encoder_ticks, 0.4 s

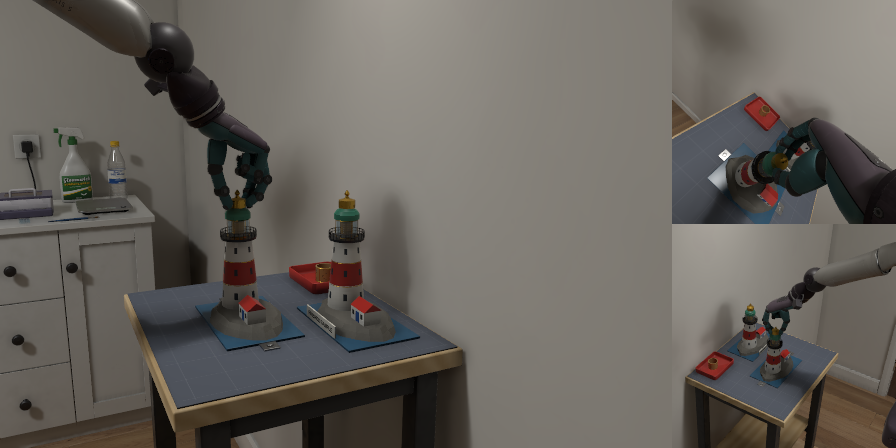R joints 12 28 13 96 16 24 -34, 613 38 187, -2 0 -100, 94 33 -2, 17, tips 14 30 124, 23 63 125, 6 62 124, -10 41 56, -22 42 51. Torso joints 661. Base. Camera 469 -854 346, 31 92 -22, 95 -32 1
2183,2364,2197,3138,2233,2321,1656,17,14,30,124,23,63,125,6,62,124,-10,41,56,-22,42,51,661,0,0,2048

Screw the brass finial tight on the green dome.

1731,2369,1747,3159,1971,2310,2393,2,16,42,121,24,61,124,6,58,123,-10,43,55,-21,42,51,659,0,0,2048
